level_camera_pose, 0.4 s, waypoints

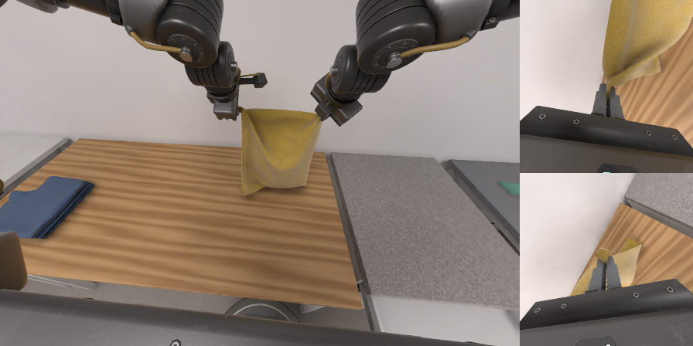R 183 260 460, 7 76 64, 63 46 -62, 4. L -73 261 487, 7 76 64, -8 64 -76, 3. Base. Head 5 48. Camera 828, 0 74 67, 100 0 0
R546565365507576564563546438004 L482565372507576564492564424003 B500500500 E500500

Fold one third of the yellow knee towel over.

R544578351506583556563540434002 L480578358506583556491556418000 E501500
